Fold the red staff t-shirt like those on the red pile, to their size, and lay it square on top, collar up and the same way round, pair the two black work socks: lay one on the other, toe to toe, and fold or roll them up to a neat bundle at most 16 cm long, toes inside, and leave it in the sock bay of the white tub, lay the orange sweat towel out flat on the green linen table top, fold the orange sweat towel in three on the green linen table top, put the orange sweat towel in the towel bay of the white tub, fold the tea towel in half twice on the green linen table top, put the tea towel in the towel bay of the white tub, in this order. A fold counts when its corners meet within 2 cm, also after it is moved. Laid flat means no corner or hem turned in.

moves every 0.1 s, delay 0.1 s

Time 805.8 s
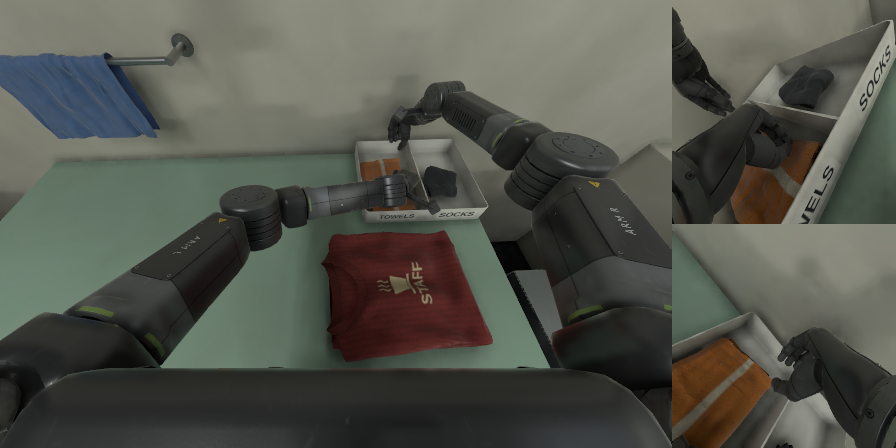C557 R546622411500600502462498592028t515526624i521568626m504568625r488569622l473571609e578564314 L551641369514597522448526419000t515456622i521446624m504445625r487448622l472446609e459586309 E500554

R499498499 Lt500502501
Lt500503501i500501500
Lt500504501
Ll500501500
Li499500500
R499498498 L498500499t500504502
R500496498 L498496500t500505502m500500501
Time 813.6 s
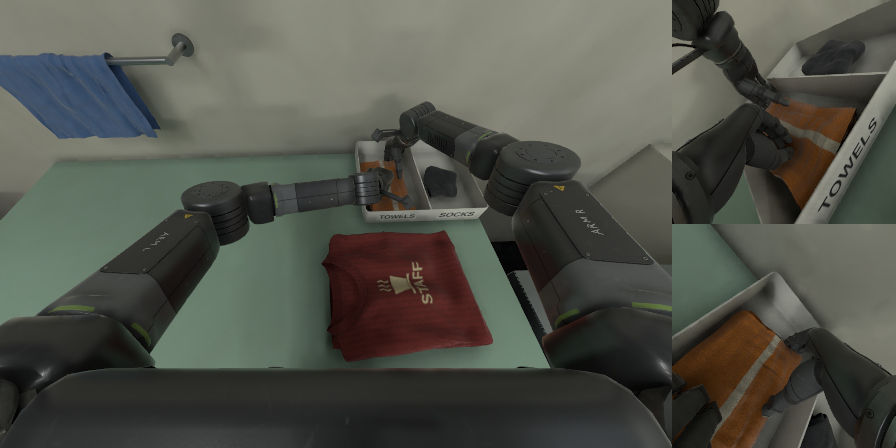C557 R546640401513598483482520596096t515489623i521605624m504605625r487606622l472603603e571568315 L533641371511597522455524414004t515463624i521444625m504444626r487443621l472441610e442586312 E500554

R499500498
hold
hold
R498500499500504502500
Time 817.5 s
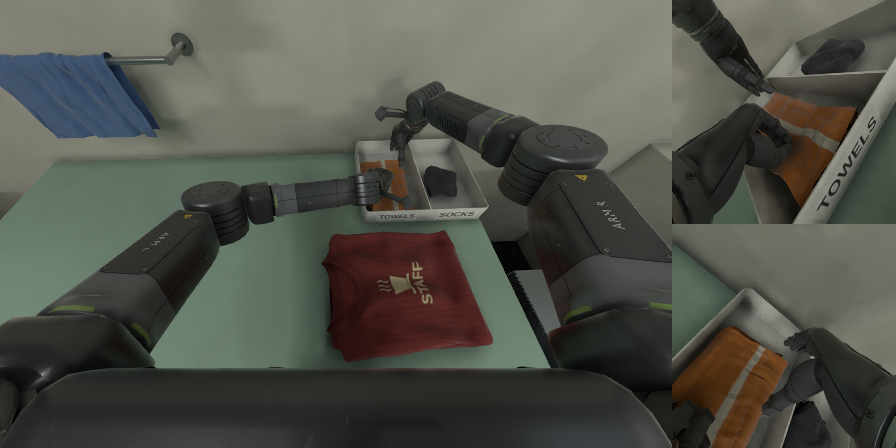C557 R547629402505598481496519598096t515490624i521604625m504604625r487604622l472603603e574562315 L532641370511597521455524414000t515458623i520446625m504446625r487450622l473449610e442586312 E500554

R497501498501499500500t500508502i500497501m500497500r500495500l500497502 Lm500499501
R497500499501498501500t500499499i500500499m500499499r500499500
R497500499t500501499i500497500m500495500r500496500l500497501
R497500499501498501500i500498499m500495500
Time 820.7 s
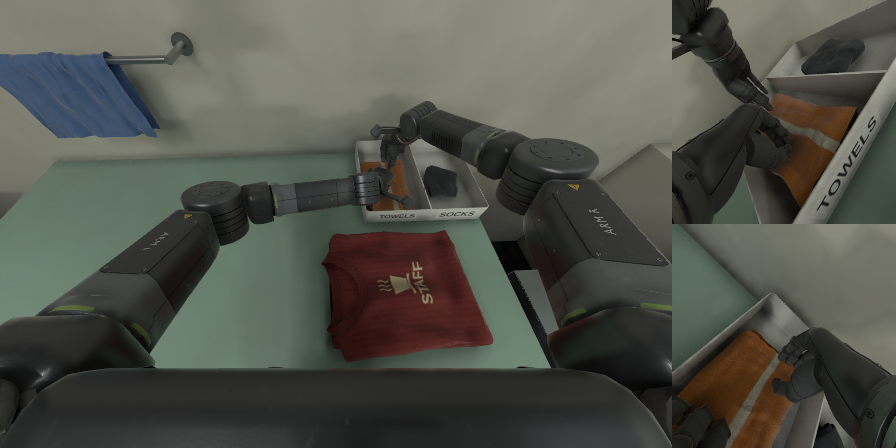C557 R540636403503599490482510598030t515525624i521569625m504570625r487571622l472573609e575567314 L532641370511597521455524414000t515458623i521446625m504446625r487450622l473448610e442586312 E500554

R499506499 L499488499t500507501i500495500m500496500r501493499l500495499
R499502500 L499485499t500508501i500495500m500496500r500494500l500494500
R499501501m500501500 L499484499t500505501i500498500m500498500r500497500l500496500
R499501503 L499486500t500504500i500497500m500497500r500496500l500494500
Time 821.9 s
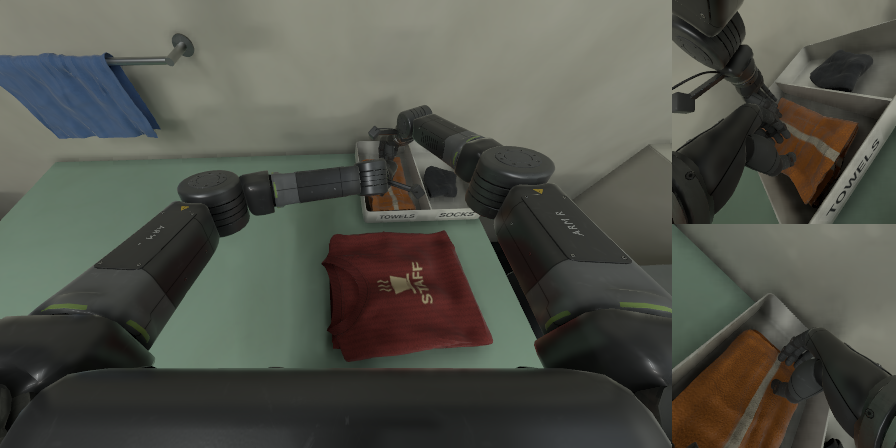C557 R540640408503599490482510598031t514523624i521569625m504569625r487570621l472573609e564571316 L533632370509598520461522411024t515473624i521434625m504434625r488433622l472431609e444581314 E500554

R500494499500500500500i500504500 L503496498499497500500t500502500i500498500m500498500r500498500l500498500
R500486498m500503501 L504497498498496500500t500504500i500496500m500496500r500496500l500496500
R500479499500499500500t501499500i501504500m500504501r500501500l500501500 L505497497498496501500t500502500i500498500m500498500r500498500l500498500
R500473498502497501500i500502500m500502500 L505497496499496501500t500504500i500496500m500496500r500496500l500496500
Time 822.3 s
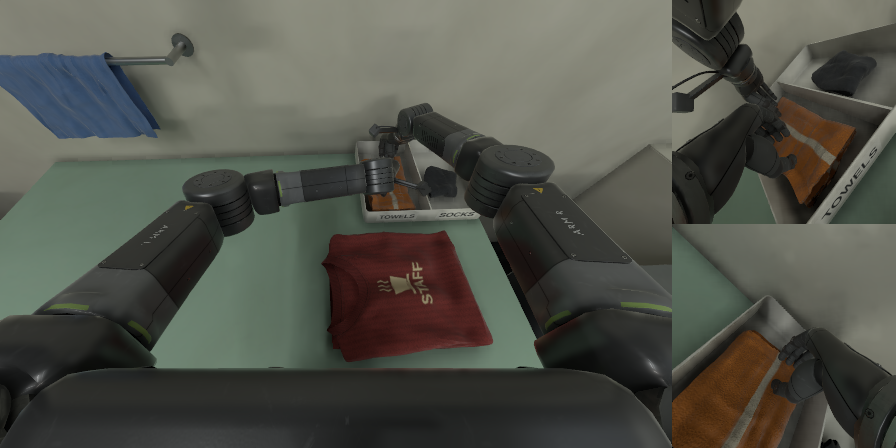C557 R540639408503599490481510598033t514523624i521571625m503571626r487570622l472573609e565570316 L535631369508598519464520409031t515476624i521430625m504430625r488429622l472427609e446581313 E500554

R501471498504494501500t500498501r500503500l500502500 L504496496499497501500i500498500m500498500r500498500l500498500
R504469499505492501500t500498500i500499500m501499499r500502500 L504497496499497500500t500504500i500496500m500497500r500496500l500496500
R506470500505491502500t500498500i500501500m501501500r500503500l500502500e519487497 L504498497499497500500i500498500r500498500l500498500
R508471501506491502500l500502500 L503499497t500503500i500498500m500498500r500498500l500498500
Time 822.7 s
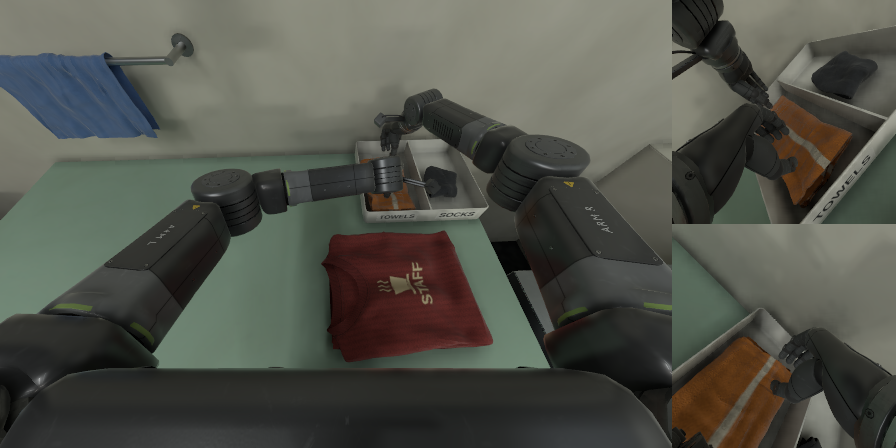C557 R541628408502600495475506597037t515521625i521573625m504573625r487573622l472574609e572565315 L536630368506598517469518407039t515480624i521426625m504426625r488425622l472423609e450580313 E500554

R510472501506491502500t500498500m500502500r500502500l500502500 L502499498i500499500
R511473501505491502500
R511476501504493502500
R507485500503495501500
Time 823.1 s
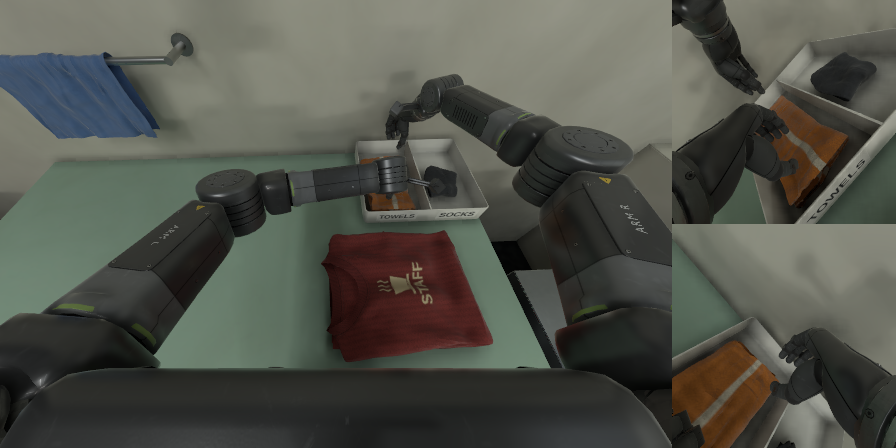C557 R545618409500600502463498593040t515520624i521574626m504575625r487575622l472577609e580561313 L538630368505598517470517406043t514483624i521424625m504424626r488424622l472422609e451580313 E500554

hold
R499498499
hold
hold
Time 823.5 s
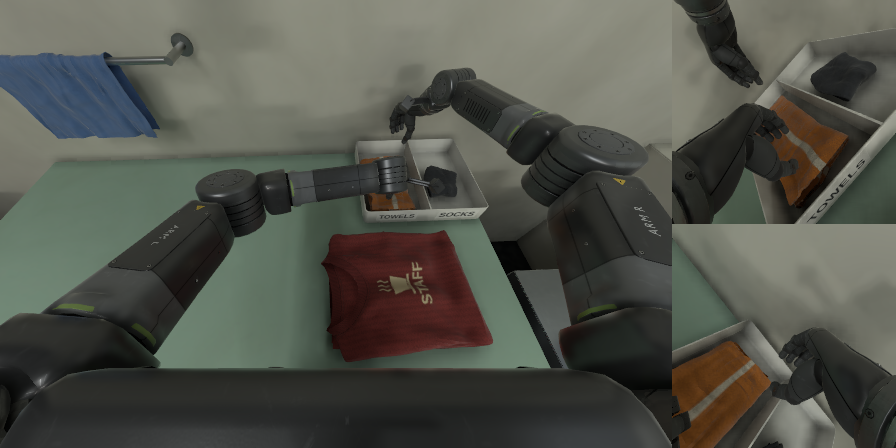C557 R547614410499600505459495591040t515519624i521574626m504575625r487575622l472577609e582560312 L538630368505598517470518406043t514483624i521424625m504424626r488424622l472422609e451580313 E500554

R501496499i500501500l500501500
R503494499501499500500
hold
hold
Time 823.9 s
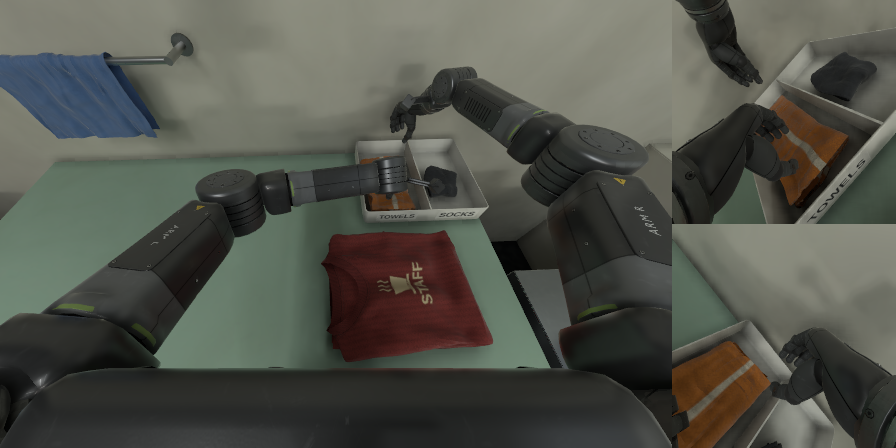C557 R547613410498600505459495591041t515519624i521575626m504575625r487575622l472577609e582560312 L538630368505598517470517406043t514483624i521424625m504424626r488424622l472422609e451580313 E500554

R499498499
hold
hold
L500501499498498501500
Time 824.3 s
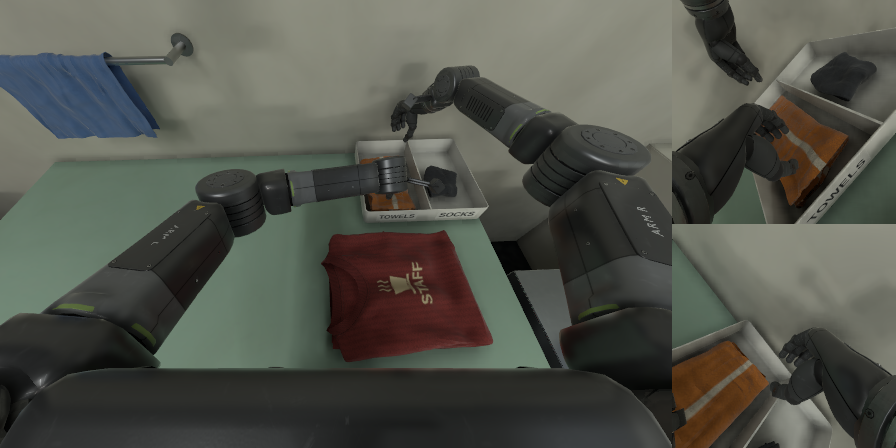C557 R548613410498600505458494591041t515519624i521575626m504575625r487575622l472578609e582560312 L538630368505598517470517406043t514483624i521424625m504424626r488424622l472422609e451580313 E500554

L501504498496496501500
L502508498493494502500
L503510498492494502500
L503509498492494502500
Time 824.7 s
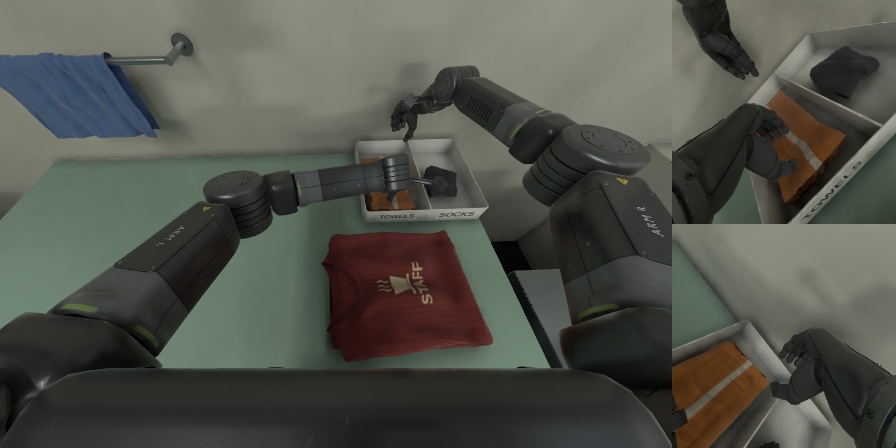C557 R548613410498600505458494591041t515519624i521575626m504575625r487575622l472578609e582560312 L538632367503599510475511404043t514483624i521424625m504424626r488424622l472422609e454580312 E500554

L502508498494495501500
L500510499496497501500
L499513499
L499513499
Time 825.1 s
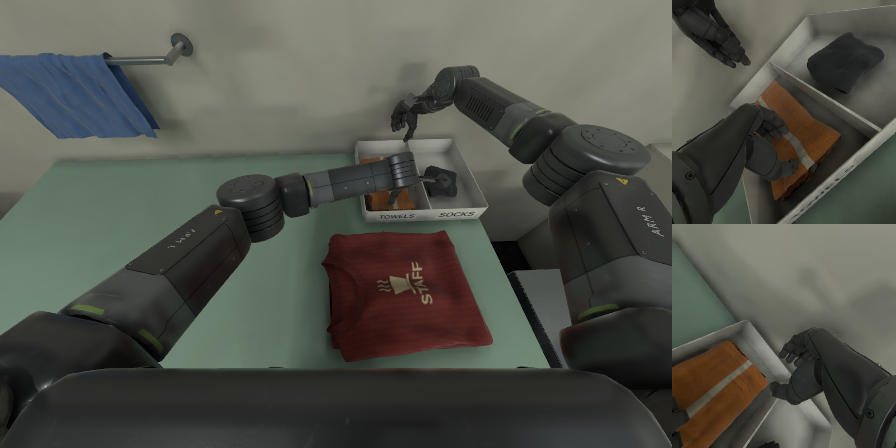C557 R548613410498600505458494591041t515519624i521575626m504575625r487575622l472578609e582560312 L539637367501600503481503402043t514483624i521424625m504424626r488424622l472422609e460581311 E500554

L500511499
L499508499
L499505499t501498500i500502500m500502500r500502500l500502500
L499504500t501493500i500503500r500506500l500506500
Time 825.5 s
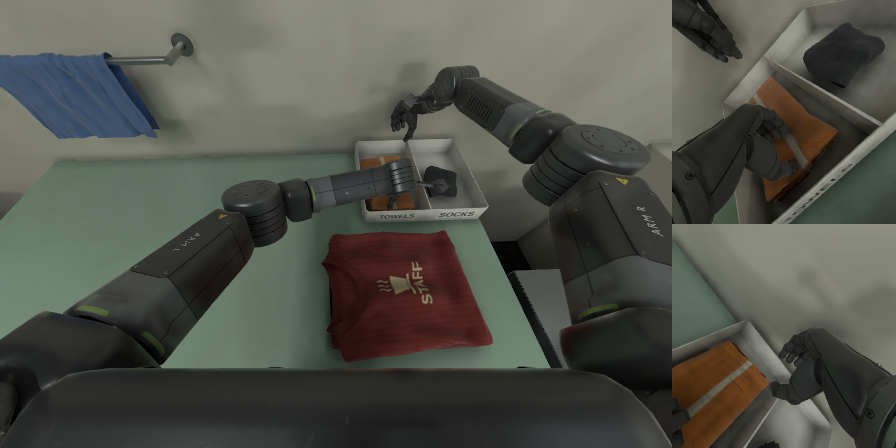C557 R548613410498600505458494591041t515519624i521575626m504575625r487575622l472578609e582560312 L539641367500600503480503402043t514483624i521424625m504424625r488424622l472422609e461583310 E500554

L499503501t502486498i500506499m500504499
L499503501501500500500t502477495i500511498m500506499r500505500l500504500e502498500
L499503502t503472492i499515497m500508498r500504500l500503500
L499502502t502479493i499513497m500508498r500504500l500504500
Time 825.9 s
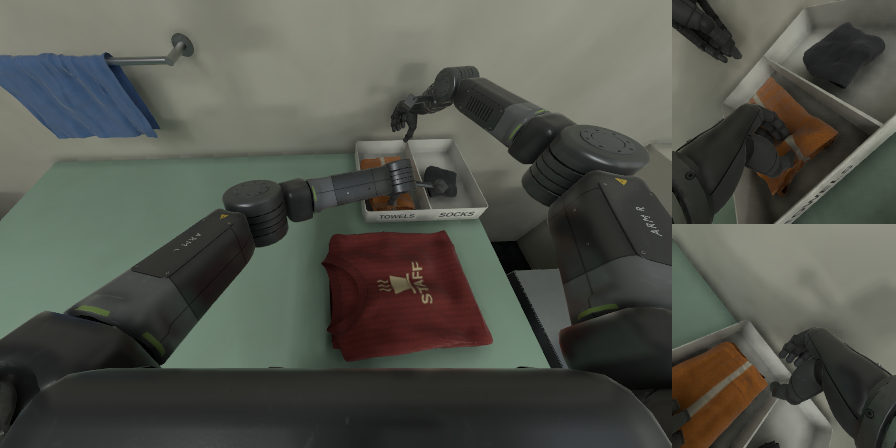C557 R548613411498600505458494591041t515519624i521575626m504575625r487575622l472578609e582560313 L539641367501600503480503402026t515470623i521430624m504428625r488429622l472427609e461583310 E500554

L499502502i500511498m500507499r500505500l500505500
Lt501490497r500505500l500505500
L499501501t501489496i500510498m501507499l500504500
L499502502501500500500r500504500l500504500
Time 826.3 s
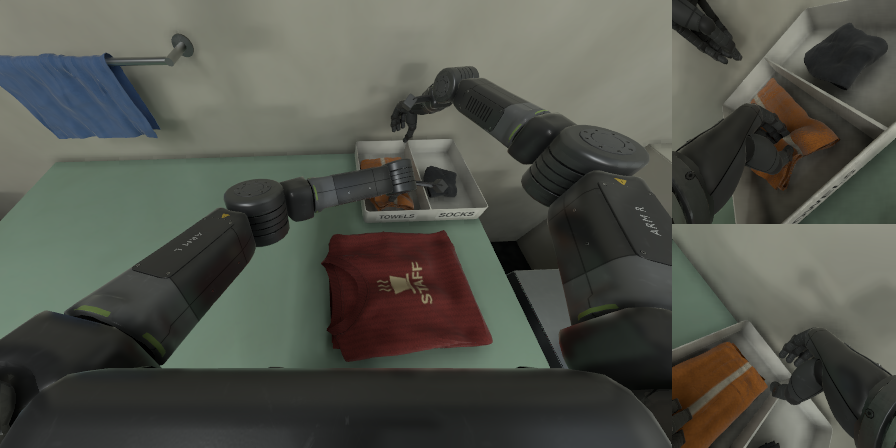C557 R548613411498600505458494591041t515519624i521575626m504575625r487575622l472578609e582560313 L540641369501600504480504402012t517462621i521436624m504434624r487435622l472434609e462583310 E500554

L499502502t501486495i499511497m501507499r500504500
L499502502t501485494l500502500
L498502502501500499500t501483493i499512496m500507498l500502500
L498502502t501481492i500513496m500507498r500502499
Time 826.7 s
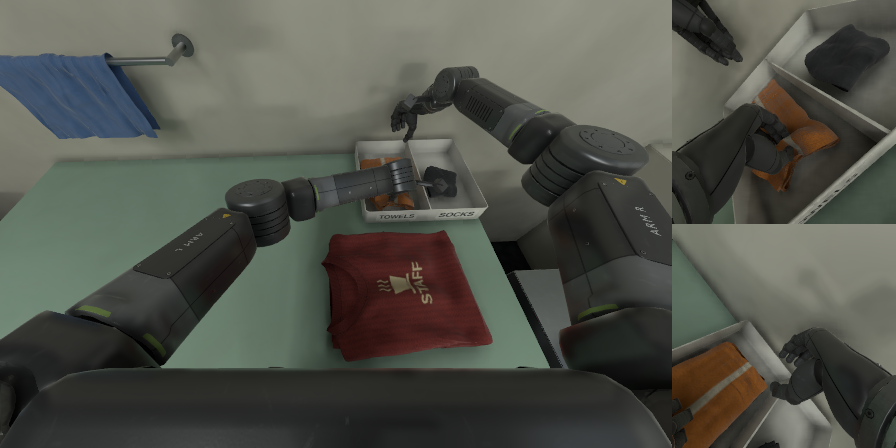C557 R548613411498600505458494591041t515519624i521575626m504575625r487575622l472578609e582560313 L540641370501600505480505402010t517462621i521438624m504436625r487438622l472437609e463583310 E500554

L498502502t501480492m500507498
L499502502501500500500m500508498r500502500
L499502502502500500500t501479491i499513495r500502500l500502500
R499499499 L499502502502500500500i499514495m501509497r500503500
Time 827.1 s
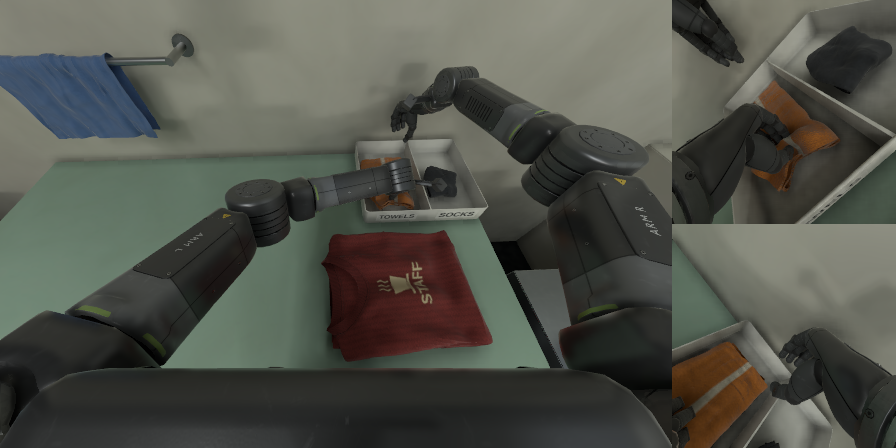C557 R548613411498600505458494591041t515519624i521575626m504575625r487575622l472578609e582560313 L540641371502600507480507402009t517461622i521438625m504437625r487440622l472438609e463583310 E500554

L498502502502500500500
L498502501
Lt501479491
hold
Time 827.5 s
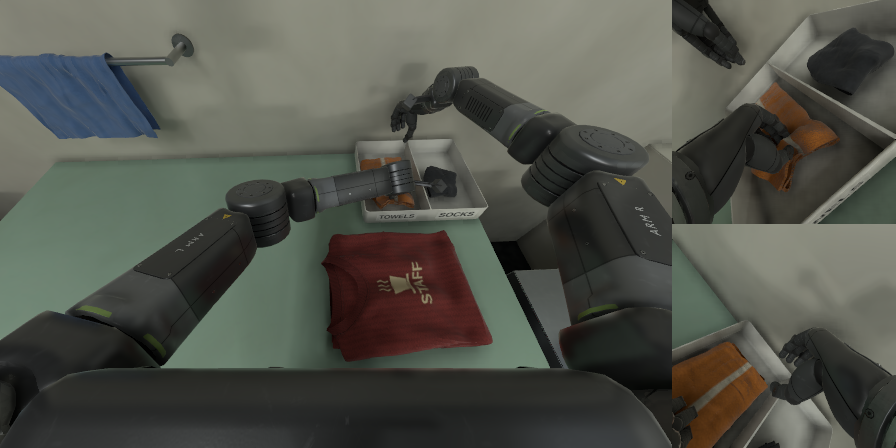C557 R548613411498600505458494591041t515519624i521575626m504575625r487575622l472578609e582560313 L540641371502600509480509402008t517461622i520438625m504438625r487442622l472441609e463583310 E500554

Li499515495
Lt501479491l501501500
Lm500509497r500502500
Lt501478491
Ll500501500
Li500516494
L498502500501499500500m501510496
L498500499502500499500r500502499
L498498498504501499500t501478490
L497494498507501498500
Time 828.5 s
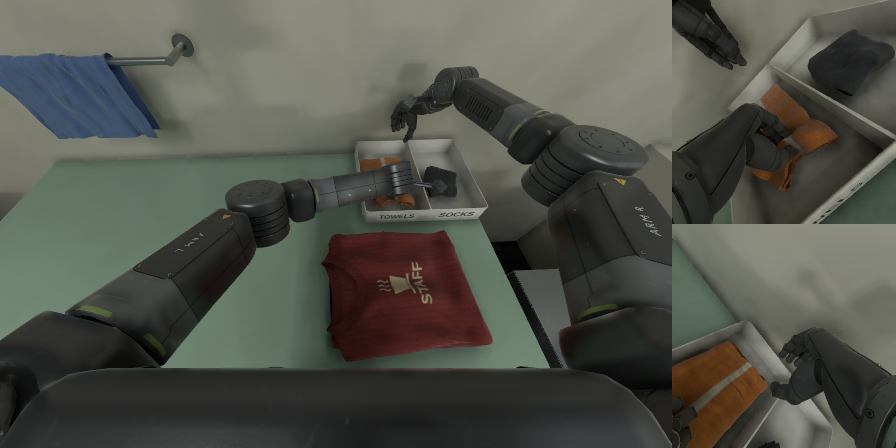C557 R548613411498600505458494591041t515519624i521575626m504575625r487575622l472578609e582560313 L540641371502599510480511403008t517461622i521438625m504438625r487443622l473442609e462583310 E500554

L497491498511501498500
L497490498514501497500
L499491497515502497500
L499492497515502496500
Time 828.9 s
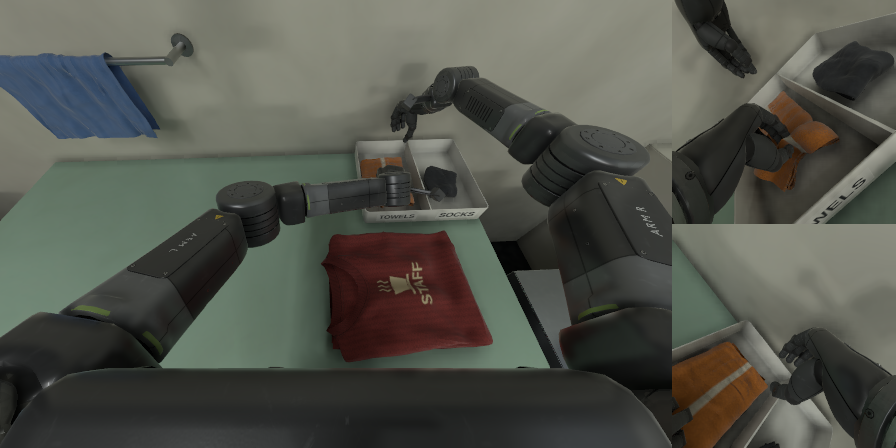C557 R547613410498600505458495591041t515519624i521575626m504575625r487575622l472578609e582560312 L540638371505597522479523405007t517460622i521438625m504438625r487443622l473442609e458584310 E500554

L499494496514502496500i499517494e490513496
L498495496514502497500l500501500e491516495
L499496497511501497500
L499498498508501498500r501502500
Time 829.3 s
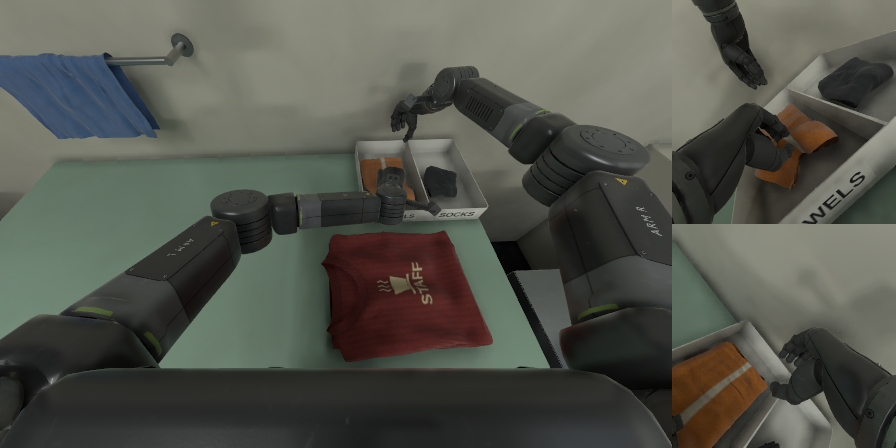C557 R548613410498600505458494591041t515519624i521575626m504575625r487575622l472578609e582560312 L540636371510590542478543413006t518459622i521437626m504438626r487443622l473442609e453589309 E500554

L499498499505500499500
hold
hold
hold
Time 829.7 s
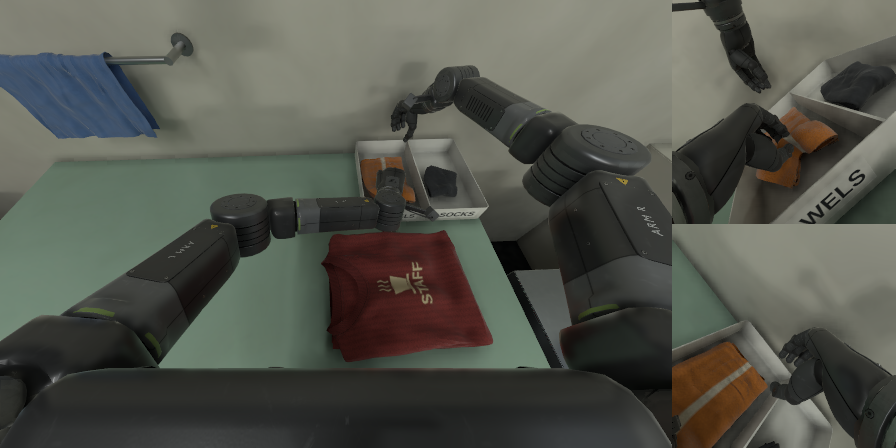C557 R548613410498600505458494591041t515519624i521575626m504575625r487575622l472578609e582560312 L540635371512588547478548415006t518459622i521437626m504438626r488444622l473443609e452591308 E500554

R497502498
R495507497500502500500
R491516494499505500500
R488523493499507499500
R486527492499508499500
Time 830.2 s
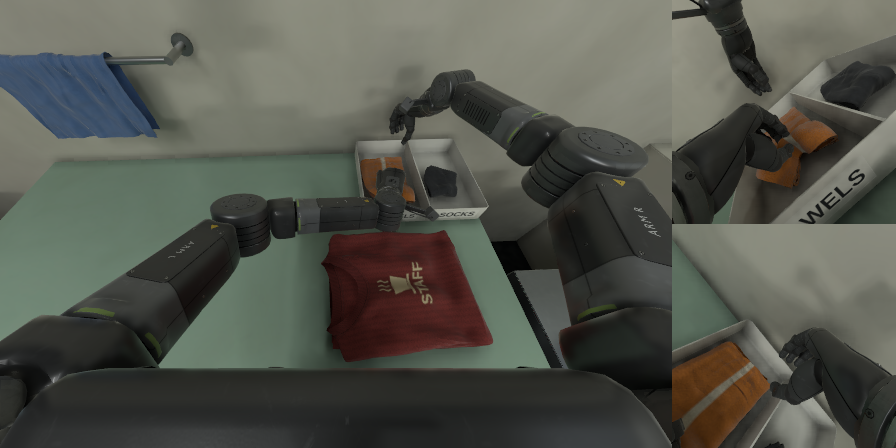C557 R546616410498600505461495592041t515519624i521575626m504575625r487575622l472578609e582561312 L540635371511588547478548415006t518459622i521437626m504438626r488444622l473443609e452591308 E500554

R485528492499508499500
R485527492499509500500e492506502
R485527493499508500500
R489520494500506500500
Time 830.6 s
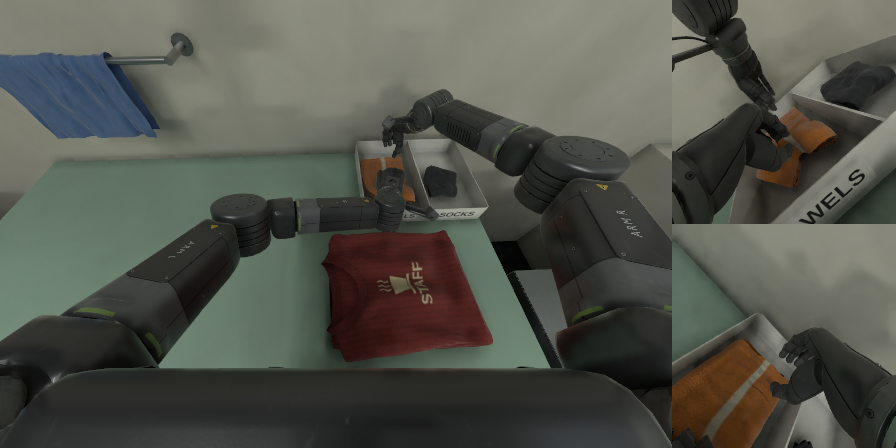C557 R541627407500600503471497596041t515519624i521575626m504575625r487575622l472578609e581564312 L540635371511588547478548415006t518459622i521437626m504438626r488444622l473443609e453591308 E500554

R492515495500504500500
R496513497
R498516498
R500517499
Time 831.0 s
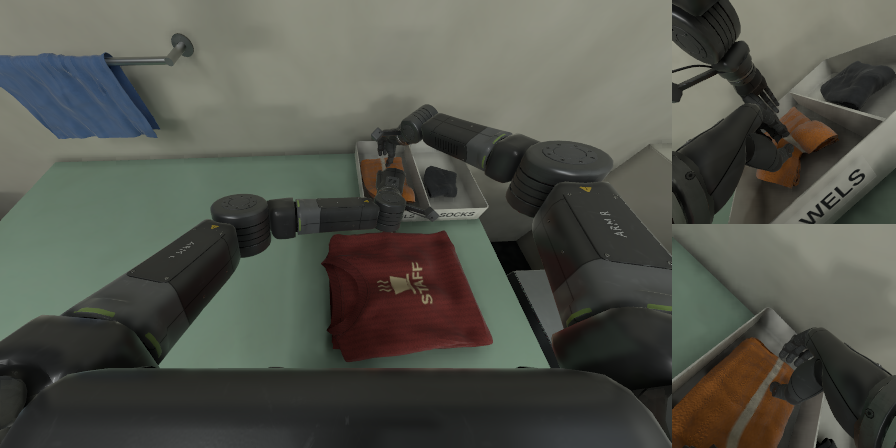C557 R538635406500600503477497597041t515519624i521575626m504575625r487575622l472578609e578567313 L540635371511588547478548415006t518459622i521437626m504438626r488444622l473443609e453591308 E500554

R499514499
R499510499
R499506498t500502500i500497500m500498500r500498500l500498500
Rt501507499i500496499r500494500l500494500
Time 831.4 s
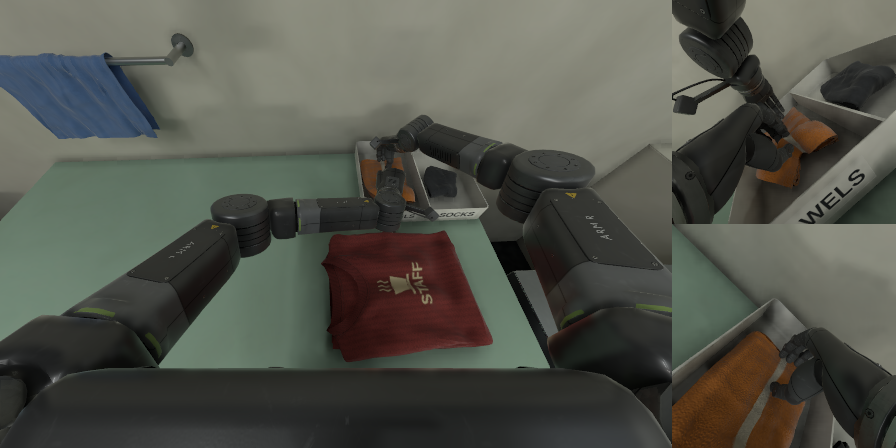C557 R538641406500600503477497597041t515519624i521575625m504575625r487575622l472578609e577570313 L540635371511588547478548415006t518459622i521437626m504438626r488444622l473443609e453591308 E500554

R500503497t501516497i500492498m500496499
R500503496t502525493i500488497m500494498r500496500l500496500
R500502495t503526492i500486497m500493498r500497500l500497500
R500501495t502519494i499488498m500493499r500496500l500496500
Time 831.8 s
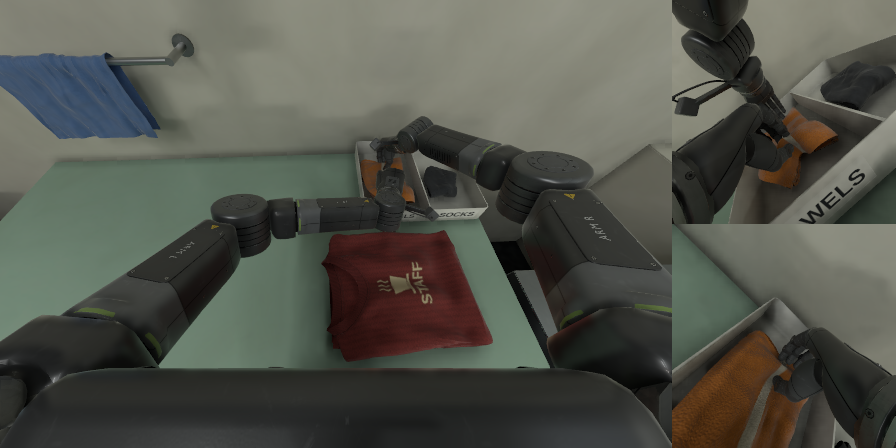C557 R538641406500600503477497597021t515533622i521568624m504570624r487570622l472572609e577571313 L540636371511588547478548415006t518459622i521437626m504438626r488444622l473443609e453591309 E500554

R500501496i499490498m500493499r500496500l500496500
R501501496i499489497m500493499r500495500l501495500
R501501495i500489497m500493499r500495499l501496500
R501501495500501500500t501511496i500490498r500495499l500496500
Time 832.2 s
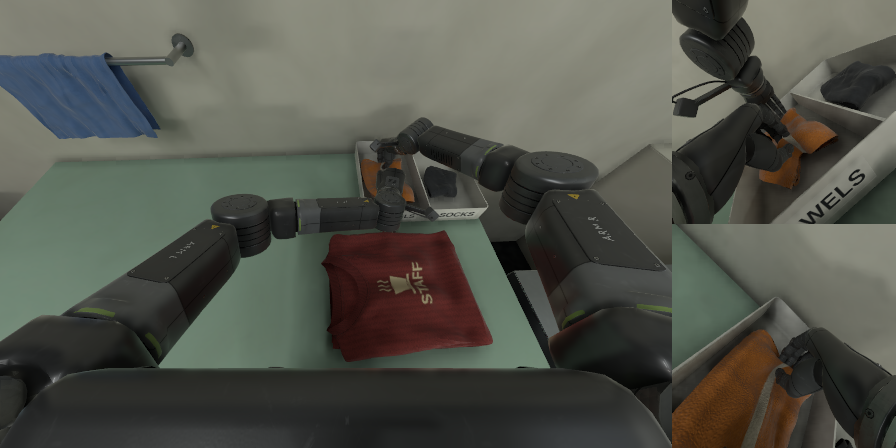C557 R538641405500600503477497597010t516540620i520564624m504566624r487566622l472568609e578571312 L540636371511588547478548415006t518459622i521437626m504438626r488444622l473443609e453591308 E500554

R501501495t501513495i500489497m500494499
R501501495501500499500t501516493i500488496m500493498r500497500l500498500
R501502495t502517493i500487496l500498500
R501502495i499486496m501493498r500498500
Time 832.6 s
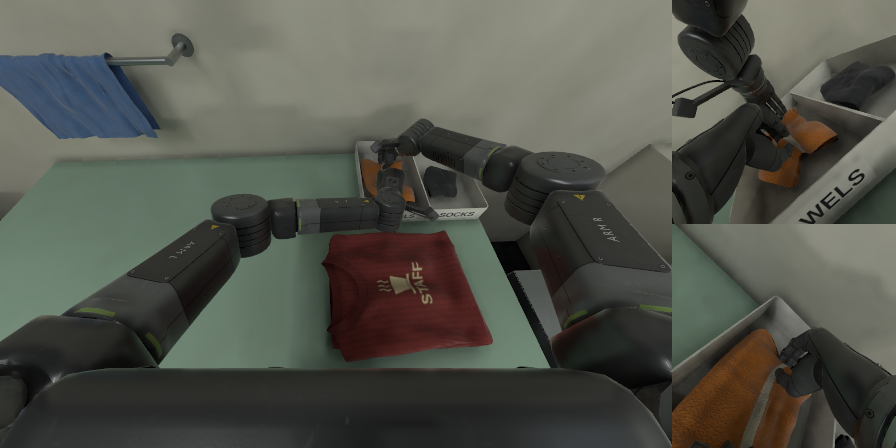C557 R538641404499600504478496597008t516540621i521563624m504564624r487562621l472563609e580570312 L540636371511588547478548415006t518459622i521437626m504438626r488444622l473443609e453591308 E500554

R501501495500500500500t502517493m501493498r500498500
R501501494t501518492i499485495m501492498r500497500l500499500
R501502494500500500500l500498500
R501502495501500500500t502519492i500485495m500492497
